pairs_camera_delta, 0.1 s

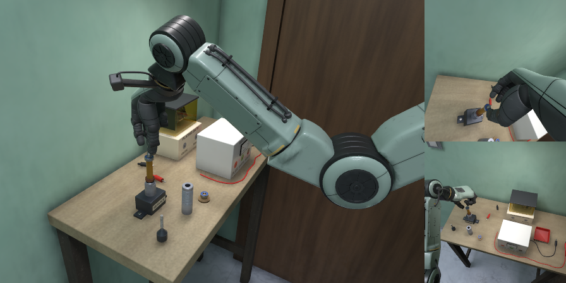R -142 2 648, -6 89 45, -45 -43 78, 28, tips 19 33 149, 31 80 150, 8 80 150, -13 49 79. Camera 484, 6 -89 -45

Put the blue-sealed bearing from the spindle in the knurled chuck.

position x=+0 y=+3 z=+1 rotation rx=+0.4 ry=+0.0 rz=+0.0 grip=+1 thumb thumb_x=+0 thumb_y=+0 thumb_z=+0 index index_x=+0 index_y=+0 index_z=+0 middle middle_x=+0 middle_y=+0 middle_z=+0 ring ring_x=+0 ring_y=+0 ring_z=+0
